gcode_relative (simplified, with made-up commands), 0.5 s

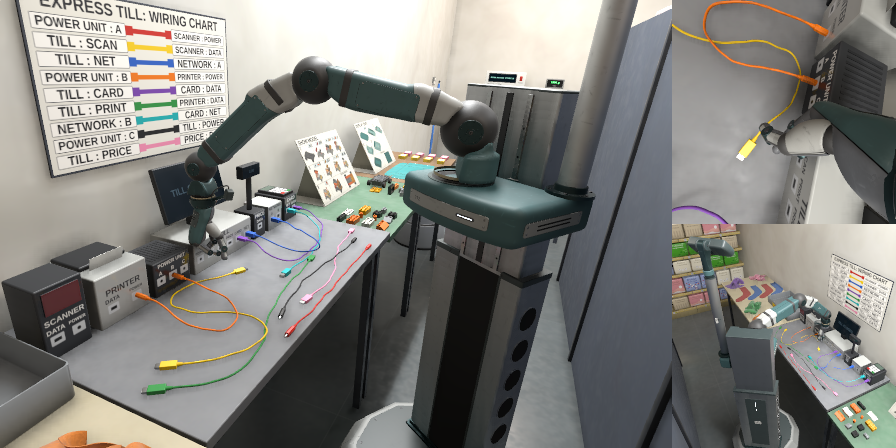R 465 -420 861, -60 -8 -80, 79 11 -60, 0, tips 54 55 112, 21 45 120, 9 36 68. Base. Camera 757 590 1343, -51 -78 -36, -85 53 5

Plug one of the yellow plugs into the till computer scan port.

G91 G1 X-31.4 Y4.0 Z-32.1 A-0.3 B-0.2 C-0.9 S0.0
M100 (middle) -1.2 0.4 0.9
